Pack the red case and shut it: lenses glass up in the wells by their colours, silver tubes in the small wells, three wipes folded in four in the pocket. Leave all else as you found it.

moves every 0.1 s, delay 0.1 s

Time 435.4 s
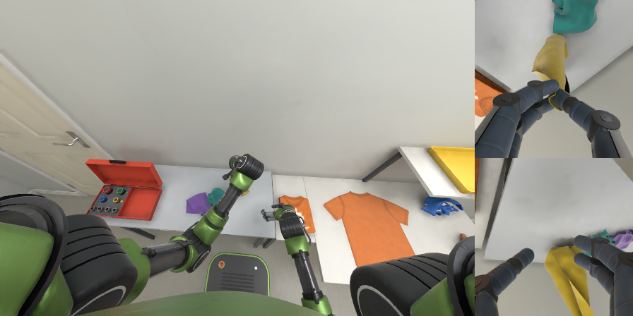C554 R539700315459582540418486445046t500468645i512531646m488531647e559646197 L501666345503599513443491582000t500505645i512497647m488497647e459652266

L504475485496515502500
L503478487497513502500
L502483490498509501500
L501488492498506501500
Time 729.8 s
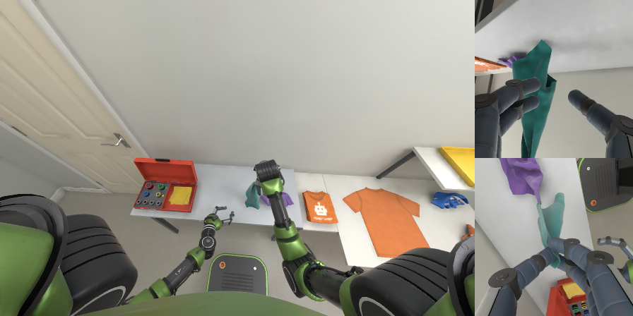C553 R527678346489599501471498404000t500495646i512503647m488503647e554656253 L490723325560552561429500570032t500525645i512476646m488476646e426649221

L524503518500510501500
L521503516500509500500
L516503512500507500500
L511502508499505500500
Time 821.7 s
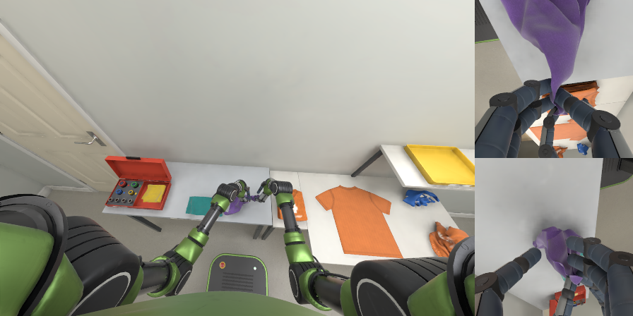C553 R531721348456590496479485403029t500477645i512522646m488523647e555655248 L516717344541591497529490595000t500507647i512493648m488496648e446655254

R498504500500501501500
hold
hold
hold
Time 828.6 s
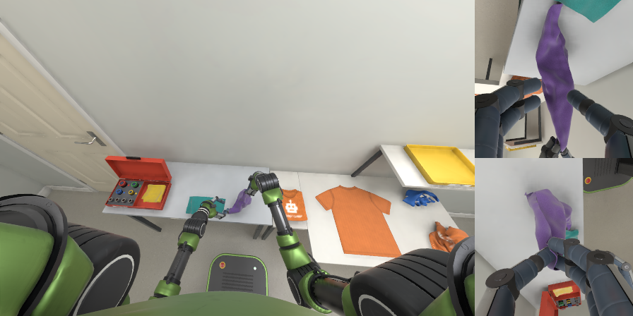C553 R515696345468595499482493402000t500494645i512502647m488503647e554655247 L481715329560570538460485591030t500524645i512477646m488477647e437646214

R492493497501499498500 L494509493501491495500
R494494498 L496507495501492496500
R494494498501499498500 L497508494501491496500
R493494497 L497509494501491496500
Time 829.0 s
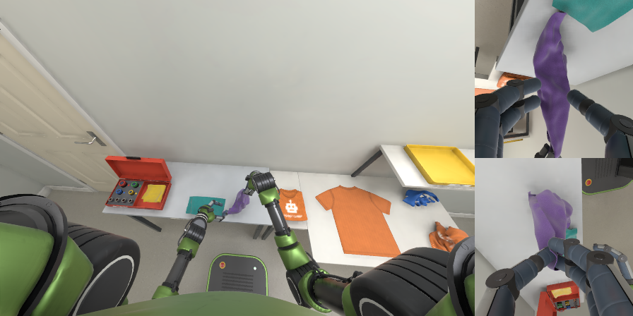C553 R512694345470595499483494402000t500494645i512502647m488503647e554655247 L479718327560567544451488586030t500524645i512477646m488477647e435645212

R492494497501499498500 L497510494502490495500
R491494496501499498500 L496511494502489494500
R490493496501499498500 L496511494503488493500
R489492496501499497500 L496513494502487493500
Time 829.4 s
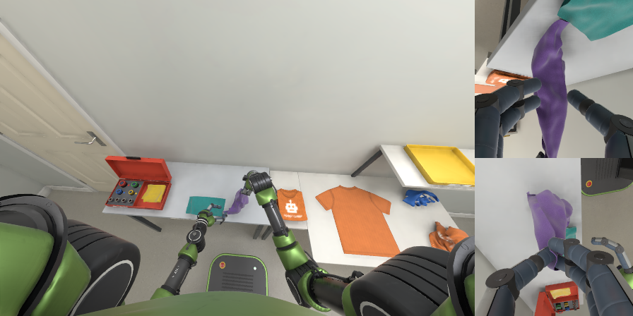C553 R509692344472596500484496401000t500494645i512502647m488503647e554655248 L478722325558562553439490579030t500524645i512477646m488477647e431645212

R488491497501499497500 L496514493502487492500
R488492496501499497500 L496515493502487492500
R488492496501499497500 L495515493502487492500
R489493496 L496514493502487493500
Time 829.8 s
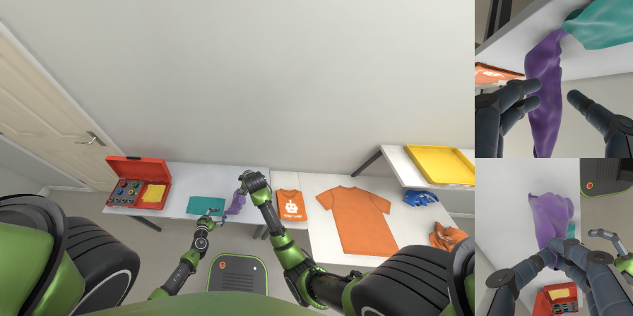C553 R505689343476597501485498401000t500494645i512502647m488503647e552655249 L476728323555555563427495568030t500524645i512477646m488477647e425645216

R490493497501499498500 L496513493502488494500
R492494497 L497511494501491496500
R494495498500500498500 L498508496501493497500
R497497498500500499500 L499504497500496498500
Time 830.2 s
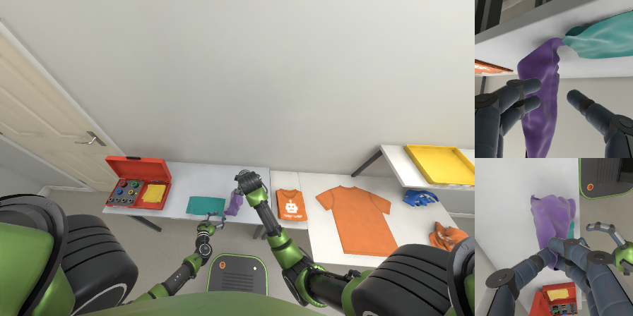C553 R502687342478598502485499401000t500494645i512502647m488503647e552655250 L475732321550551571419499558030t500524645i512477646m488477647e420646223

hold
hold
hold
hold
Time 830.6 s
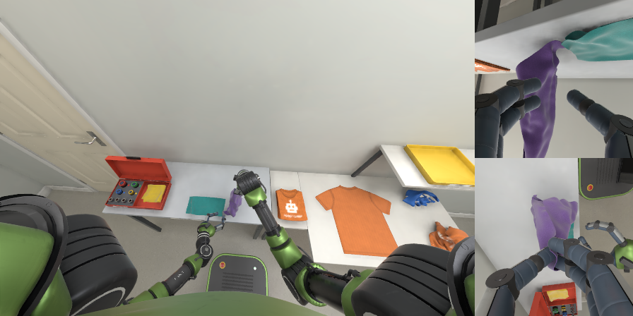C553 R501687342479598502485499401000t500494645i512502647m488503647e551655250 L474732321549550571418500557030t500524645i512477646m488477647e419646223

hold
R501499499
L501500499
hold
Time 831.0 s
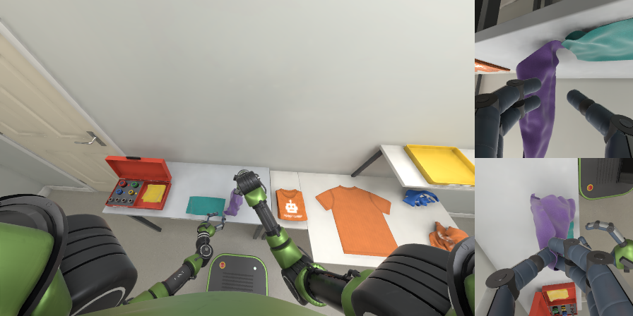C553 R501687342479598502485499401000t500494645i512502647m488503647e551655251 L474732321549550571418500557030t500524645i512477646m488477647e419646223

hold
hold
hold
hold
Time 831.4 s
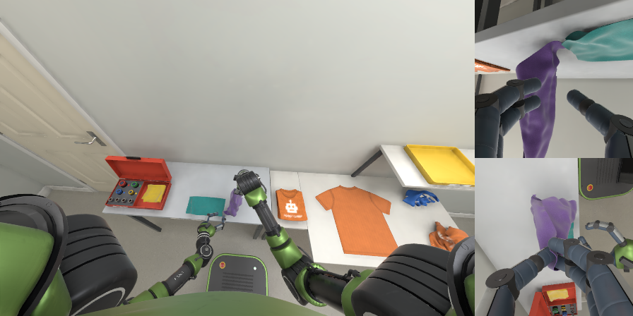C553 R501687342479598502485499401000t500494645i512502647m488503647e551655251 L475732321549550571418500557030t500524645i512477646m488477647e419646223

hold
hold
hold
hold
hold
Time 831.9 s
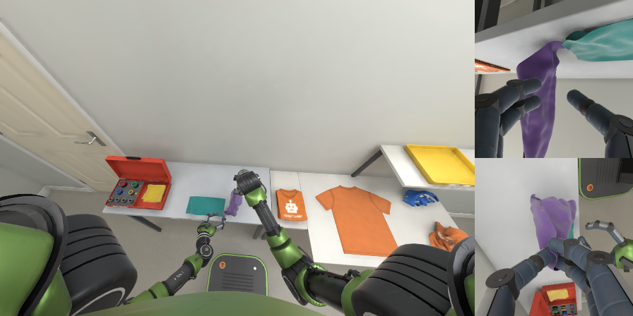C553 R501687342479598502485499401000t500494645i512502647m488503647e551655251 L475732321549550571418500557030t500524645i512477646m488477647e419646223

hold
hold
hold
hold
hold
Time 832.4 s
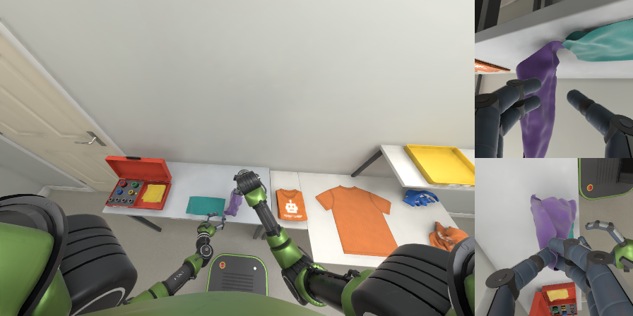C553 R501687342479598502485499401000t500494645i512502647m488503647e551655251 L475732321549550571418500557030t500524645i512477646m488477647e419646223

hold
hold
hold
hold
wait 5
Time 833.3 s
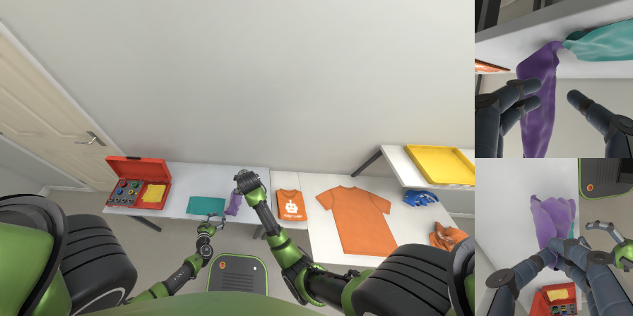C553 R501687342479598502485499401000t500494645i512502647m488503647e551655251 L475732321549550571418500557030t500524645i512477646m488477647e419646223

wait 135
R501500499501502500500
R502500498501504501500
R502500498502508503500
R502499497502510504500
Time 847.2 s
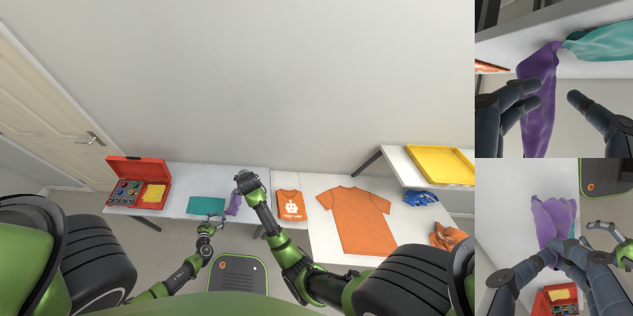C553 R502687342478598503482499402000t500494645i512502647m488503647e552655249 L475732321549550571418500557030t500524645i512477646m488477647e419646223

R502499497502513505500
R502499497502514505500
R503500497503515505500
R502500497503515505500
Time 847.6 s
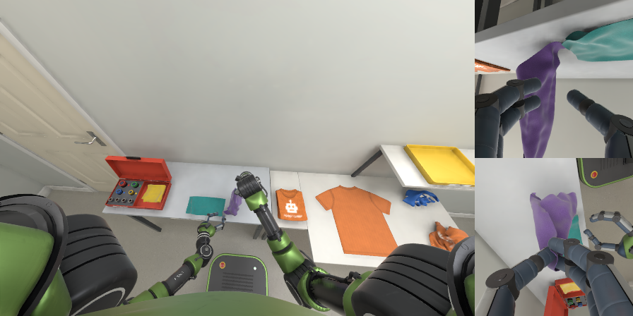C553 R502687341474596510467500406000t500494645i512502647m488502647e553655247 L475732321549550571418500557030t500524645i512477646m488477647e419646223

R502500497503515506500
R502500497503515506500
R503500497503515505500
R502499497503515505500
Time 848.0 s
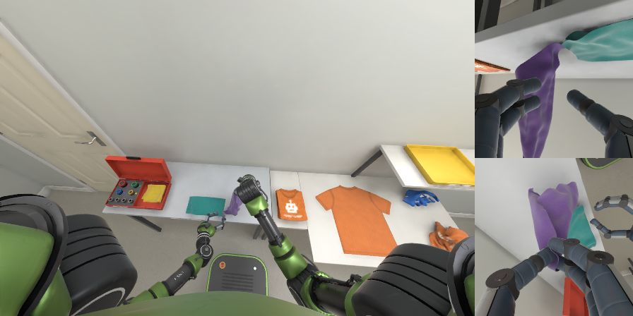C553 R503687341469593519450501414000t500494645i512502647m488502647e555655243 L475732321549550571418500557030t500524645i512477646m488477647e419646224

R502500497503515505500
R502500497503515506500
R502500497503515506500
R502499497503515506500
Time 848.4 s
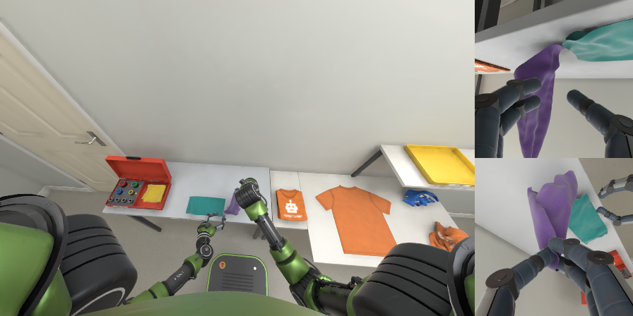C553 R503687340468591527436500423000t500494645i512502647m488502647e557655242 L475732321549550571418500557030t500524645i512477646m488477647e419646224

R502500497502515506500
R502500497501514507500
R502500497500514508500
R502499497500514509500
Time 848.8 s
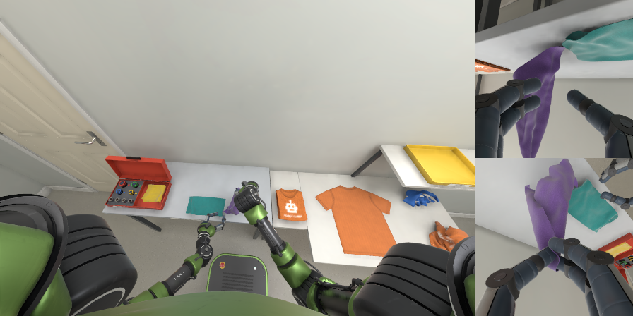C553 R504687340466587536422496438000t500494645i512502647m488502647e558655239 L475732321549550571418500557030t500524645i512477646m488477647e419646224

R502500497500514509500
R502500497500513509500
R502500497499513508500
R502499497500514509500
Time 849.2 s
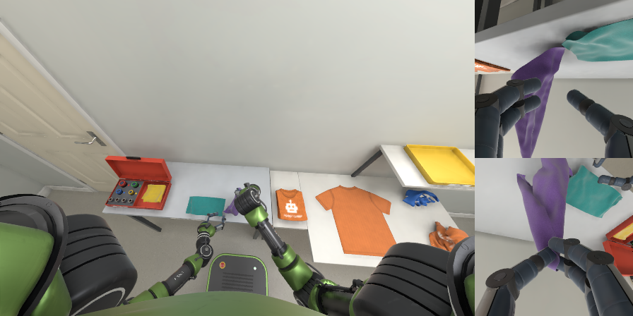C553 R504687339463583542413486452000t500494645i512503647m488502647e559655238 L475732321549550571418500557030t500524645i512477646m488477647e419646224

R502500497500514509500
R502500497500514509500
R502500498500513509500
R501499498500513509500
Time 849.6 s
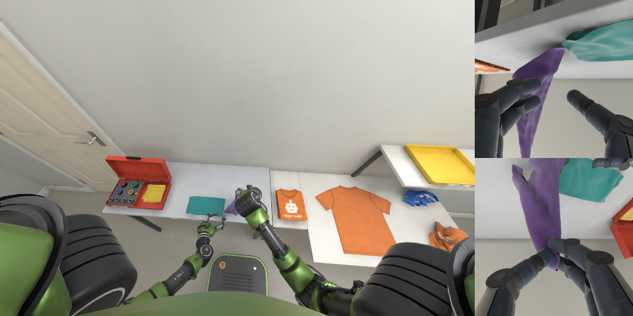C553 R505687338462579549408476468000t500494645i512503647m488501647e560655237 L475732321549550571418500557030t500524645i512477646m488477647e419646224

R501499498500514509500
R501500497499514509500
R501500497498513509500
R501500497498512510500
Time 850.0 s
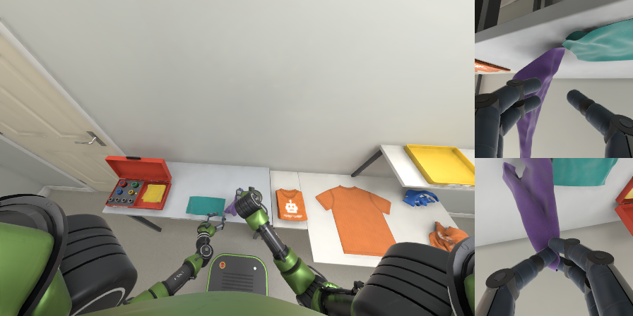C553 R505687338463575555407466483000t500494645i512503647m488501647e560655236 L474732321549550571418500557030t500524645i512477646m488477647e419646224

R502500498497512510500
R502500498497512510500
R501499498497512511500
R501500498497511511500
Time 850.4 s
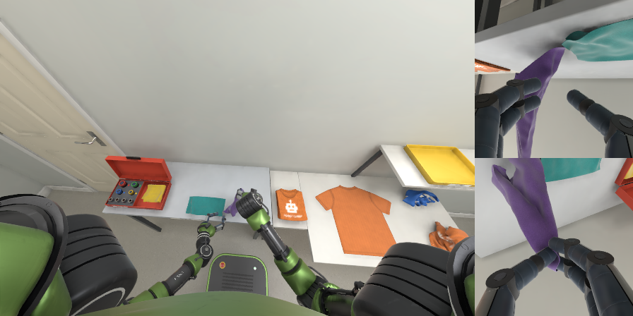C553 R505687337462572558411454498000t500494645i512503647m488501647e561655236 L475732321549550571418500557030t500524645i512477646m488477647e419646224

R501500498497511511500
R501500498497511511500
R501499498497512511500
R501499498496512511500
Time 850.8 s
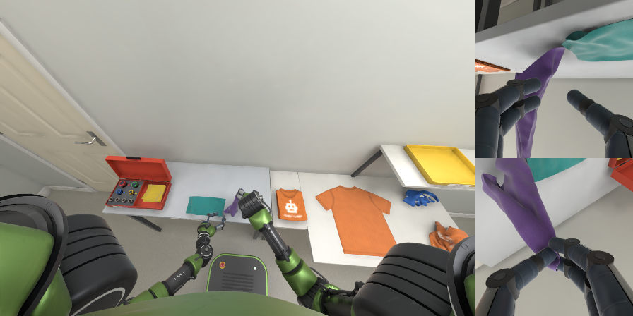C553 R505687337461569561419443512000t500494645i512503647m488501647e561655235 L475732321549550571418500557030t500524645i512477646m488477647e419646224

R500499498496512511500
R500499498497511511500
R501500498497510510500
R501500498498509509500
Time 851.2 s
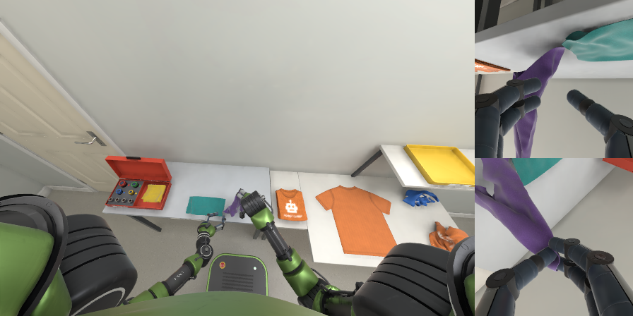C553 R505687336461566564430433526000t500494645i512503647m488501647e561655234 L474732321549550571418500557030t500524645i512477646m488477647e419646224

R501500498498507506500
R500500499499505504500
hold
R500499499500501502500
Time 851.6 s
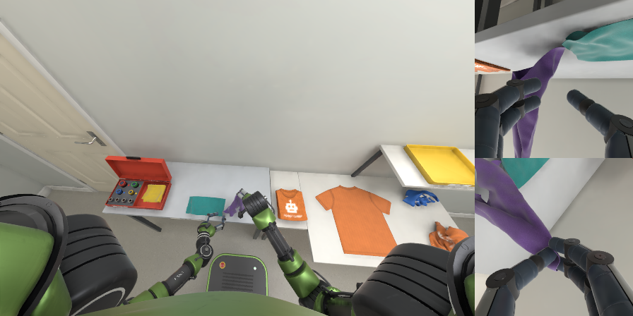C553 R506687336461564566438429533000t500494645i512503647m488501647e561654234 L474732321549550571418500557030t500524645i512477646m488477647e419646224

hold
hold
R501500499
hold
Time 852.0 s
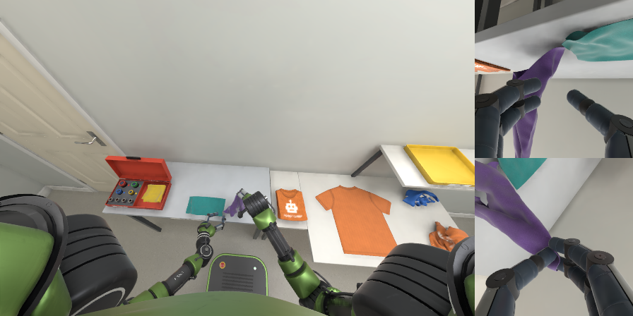C553 R506687336461564566439428533000t500494645i512503647m488501647e562654233 L475732321549550571418500557030t500524645i512477646m488477647e419646224

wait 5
R499499499499501501500 L501500498500499500500
R496499498499502502500 L501500497
R493498497498503503500 L502500495501498500500
R491498496498504504500 L502500494501497500500
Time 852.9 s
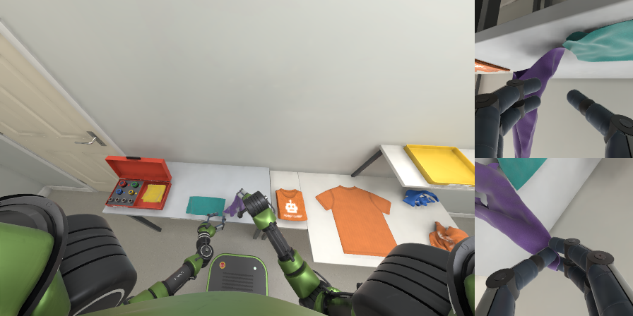C553 R505686336461564566440428534000t500494645i512503647m488501647e562654234 L475732321549550571417500556030t500524645i512477646m488477647e418646224

R490497495497505506500 L503500493501496499500
R489497495497506507500 L502500492501495499500
R489497495497506507500 L503500491501495500500
R488497495497506507500 L503500491500495500500
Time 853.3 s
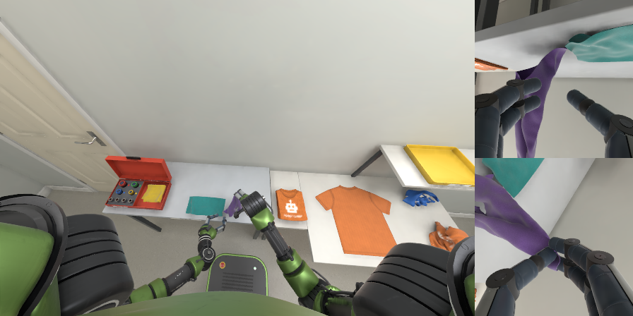C553 R501686334461563567448425541000t500494645i512503647m488501647e561655235 L475732318545549575414500552030t500524645i512477646m488477647e413647232

R488497495497506507500 L503500491500495500500
R488497495497506507500 L502501491500496500500
R488497494496506507500 L503501491501496500500
R488497494496506507500 L503500491501495500500
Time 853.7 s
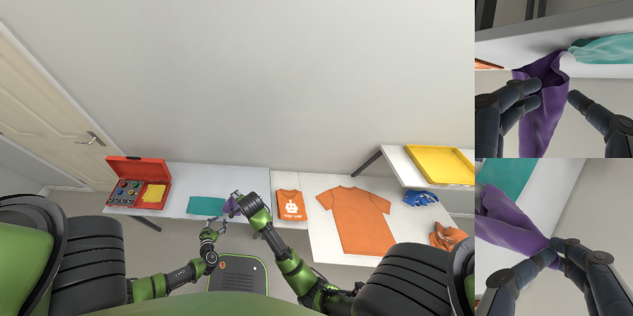C553 R497685333461563567457423546000t500494645i512503647m488501647e561655235 L476733315541549577412500547030t500524645i512477646m488477647e411647237

R488497494497506507500 L503500491501495500500
R489497495497505507500 L503500491501495500500
R490497495497505507500 L502501492500496500500
R491497496497504506500 L502500493500497499500
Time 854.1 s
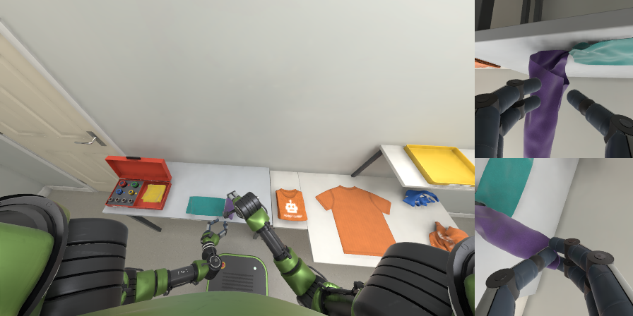C553 R492684331460562568468422553000t500494645i512503647m488501647e561655237 L477733312536547580409499541030t500524645i512477646m488477647e411648245

R493498496498503504500 L502500494500498500500
R495499497499502503500 L502500496501498500500
R498499498
R500499499500501501500 L501500498
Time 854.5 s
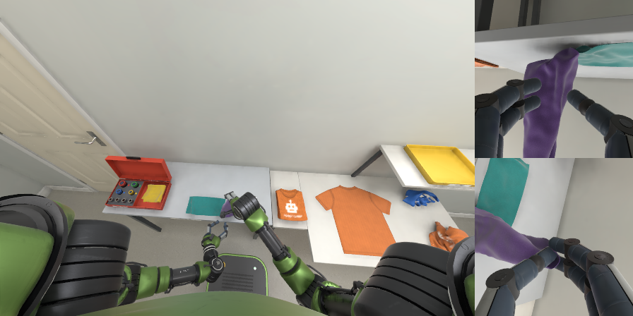C553 R489683330460562568474421556000t500495645i512503647m488501647e560655237 L477733310534547582408499538030t500524645i512477646m488477647e412649248

hold
hold
hold
hold
